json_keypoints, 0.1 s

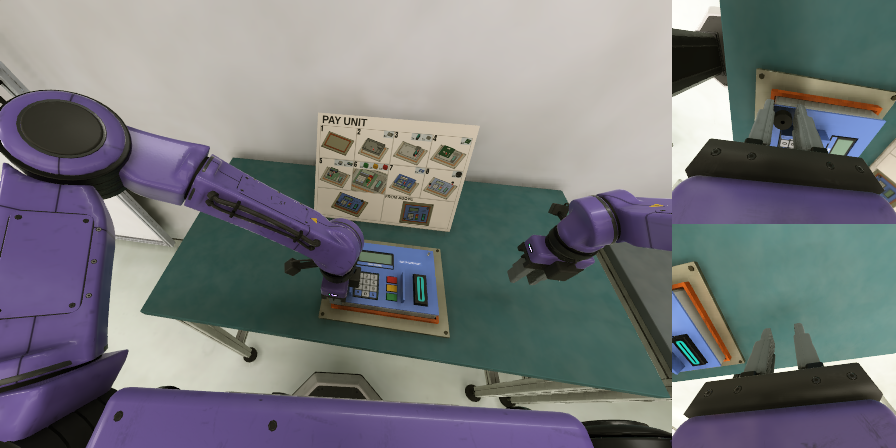R 379 -400 116, 0 0 -100, -10 -100 0, 30. L 343 11 65, 0 0 -100, 99 -12 0, 29. Base. Camera 123 3 634, 59 3 -81, 5 -100 0
{"right": {"points": [379.9, -400.0, 236.1, 381.9, -375.0, 116.2, 377.0, -424.4, 116.1]}, "left": {"points": [343.3, 11.2, 185.0, 367.4, 7.8, 64.9, 318.6, 13.9, 65.0]}, "base": [0.0, 0.0, 0.000]}

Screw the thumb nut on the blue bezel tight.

{"right": {"points": [379.9, -400.2, 235.9, 382.0, -375.1, 116.0, 377.1, -424.5, 115.8]}, "left": {"points": [336.2, 9.4, 185.3, 357.0, 22.1, 65.2, 315.4, -4.1, 65.3]}}
